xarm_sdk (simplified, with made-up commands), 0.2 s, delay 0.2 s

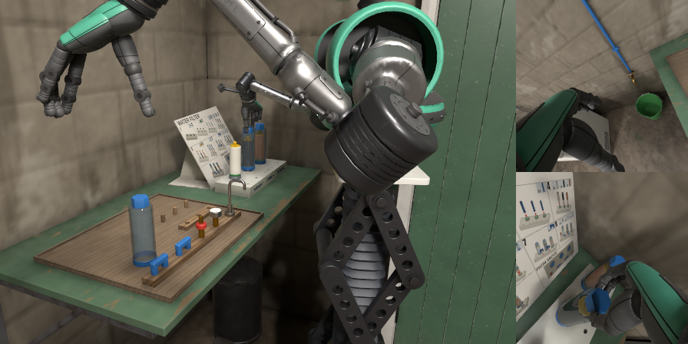R 337 -668 219, 1 -1 -100, -15 -99 1, 34, tips 14 22 124, 24 71 125, 6 72 125, -9 40 58, -21 40 53. L 419 426 462, 0 0 -100, -100 0 0, 96, tips 15 12 123, 21 -106 124, 4 -106 125, -13 -107 122, -28 -104 102. Base. Camera 173 944 542, 7 -95 -30, -100 -8 1
right.set_servo_cartesian([337.0, -667.7, 219.5, 179.5, -0.6, -8.6])
right.set_gripper_position(305)
right.move_thumb(14.0, 22.2, 124.2)
right.move_index(24.4, 70.8, 125.1)
right.move_middle(6.0, 72.5, 125.4)
right.move_ring(-9.3, 39.9, 58.3)
right.move_little(-21.1, 39.8, 52.7)
left.set_servo_cartesian([418.7, 425.6, 461.8, 180.0, 0.0, -90.0])
left.set_gripper_position(850)
left.move_thumb(15.0, 12.0, 123.1)
left.move_index(21.1, -105.7, 124.2)
left.move_middle(4.0, -106.2, 125.3)
left.move_ring(-12.5, -106.9, 121.5)
left.move_little(-28.1, -104.4, 102.2)
base.move(0.0, 0.0, 0.0)

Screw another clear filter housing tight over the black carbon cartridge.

right.set_servo_cartesian([336.1, -668.5, 220.2, 179.8, -0.4, 17.8])
right.set_gripper_position(408)
right.move_thumb(15.3, 15.6, 124.2)
right.move_index(24.4, 76.9, 125.2)
right.move_middle(6.0, 78.3, 125.5)
right.move_ring(-9.2, 39.9, 60.3)
right.move_little(-21.5, 39.5, 55.0)
left.set_servo_cartesian([418.1, 425.9, 462.0, 180.0, 0.0, -90.0])
